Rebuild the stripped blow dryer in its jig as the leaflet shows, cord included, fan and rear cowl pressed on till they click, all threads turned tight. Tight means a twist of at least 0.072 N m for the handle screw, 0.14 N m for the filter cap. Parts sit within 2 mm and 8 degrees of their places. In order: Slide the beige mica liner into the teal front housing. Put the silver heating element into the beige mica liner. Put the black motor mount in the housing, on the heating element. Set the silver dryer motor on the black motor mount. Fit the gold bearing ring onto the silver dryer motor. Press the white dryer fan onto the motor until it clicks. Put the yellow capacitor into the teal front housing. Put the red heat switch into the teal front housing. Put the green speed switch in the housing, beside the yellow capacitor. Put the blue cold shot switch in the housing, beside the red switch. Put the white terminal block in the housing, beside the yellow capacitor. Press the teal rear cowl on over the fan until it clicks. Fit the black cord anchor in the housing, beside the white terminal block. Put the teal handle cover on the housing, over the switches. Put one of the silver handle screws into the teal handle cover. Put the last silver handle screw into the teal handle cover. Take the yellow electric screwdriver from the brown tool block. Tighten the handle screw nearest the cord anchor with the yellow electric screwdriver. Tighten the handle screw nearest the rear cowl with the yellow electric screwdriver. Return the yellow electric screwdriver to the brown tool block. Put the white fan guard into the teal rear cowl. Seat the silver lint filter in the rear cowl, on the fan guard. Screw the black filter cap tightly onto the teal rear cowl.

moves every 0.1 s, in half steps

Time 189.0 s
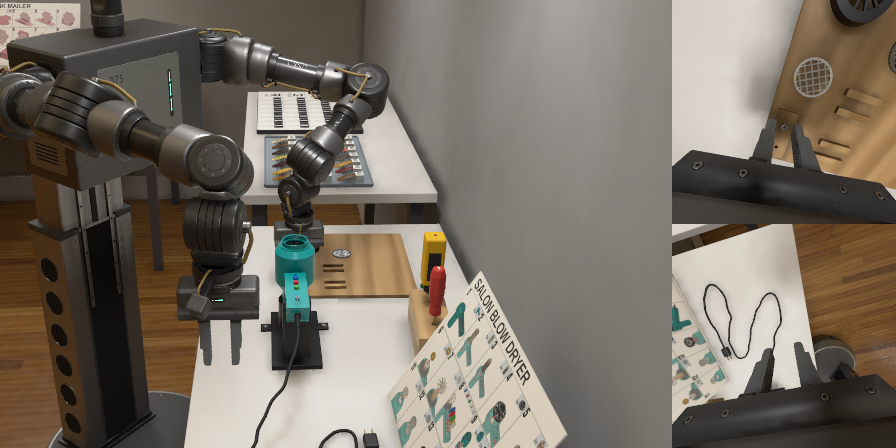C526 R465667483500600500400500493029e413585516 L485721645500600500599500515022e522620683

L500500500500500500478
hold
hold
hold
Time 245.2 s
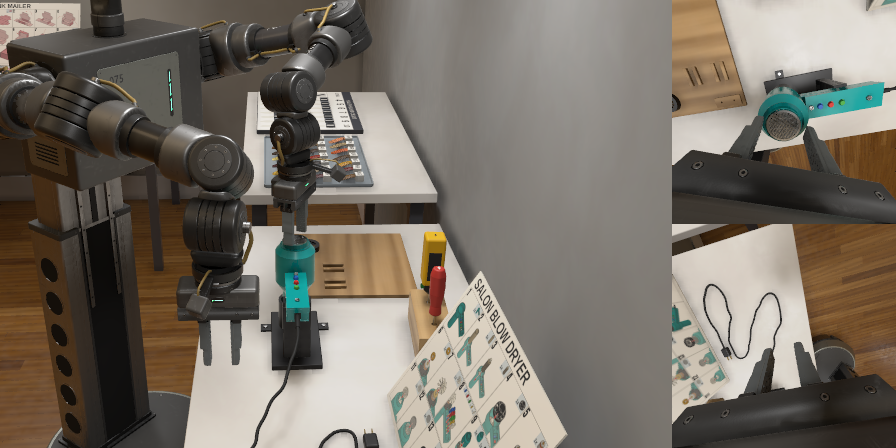C526 R465667483500600500400500493029e413585516 L486672598500600500467500406056e507578650

hold
L500498500
hold
hold
hold
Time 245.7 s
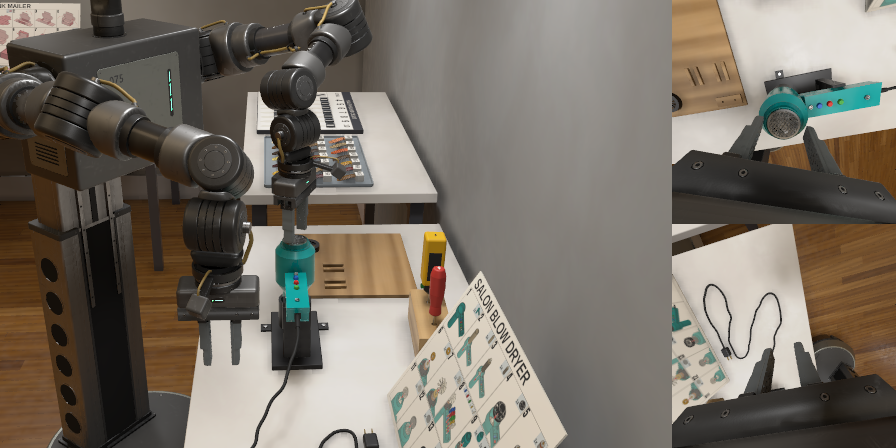C526 R465667483500600500400500493029e413585516 L486671598500600500467500406056e507578650

L500498500500500500462
hold
hold
hold
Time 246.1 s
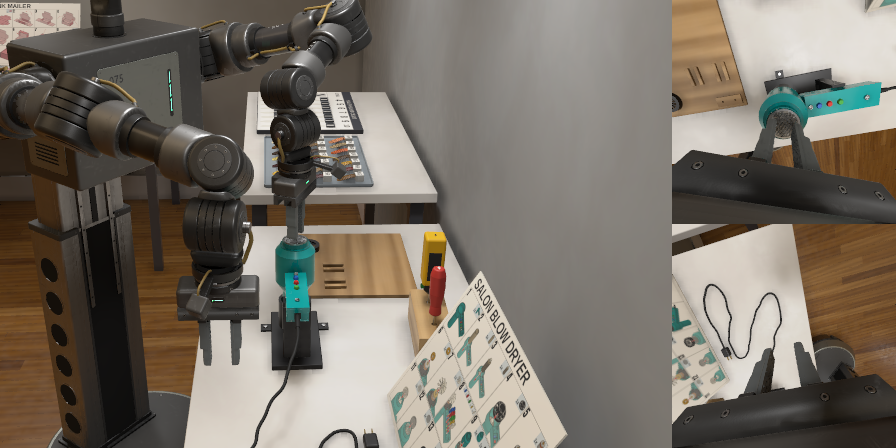C526 R465667483500600500400500493029e413585516 L486671598500600500467500406018e507578650

hold
hold
L498502501
L498508501
L498516501
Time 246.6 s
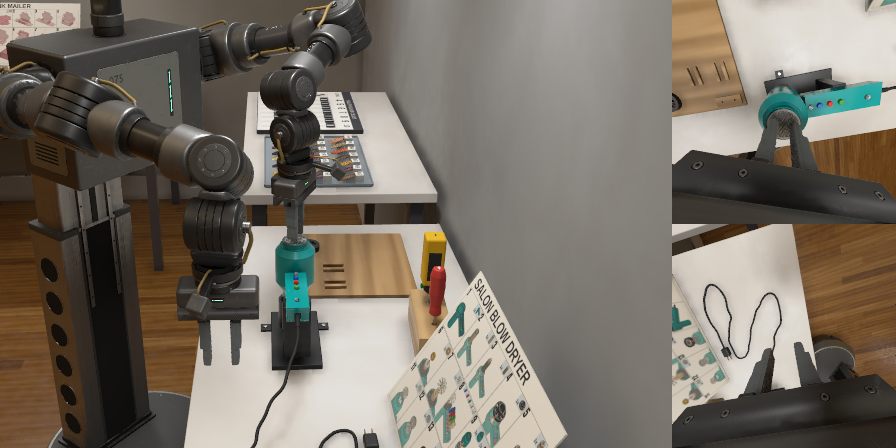C526 R465667483500600500400500493029e413585516 L486672598500600500467500406018e507578650

L500516500
L501514502
L501510502
L501512502
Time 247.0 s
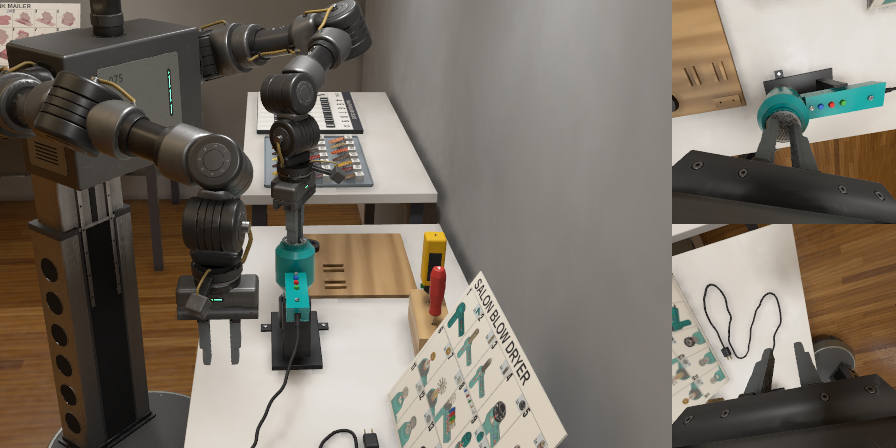C526 R464666483500600500400500493029e413585516 L486674598500600499467499406018e508580650

hold
L503514501
L502510499
hold
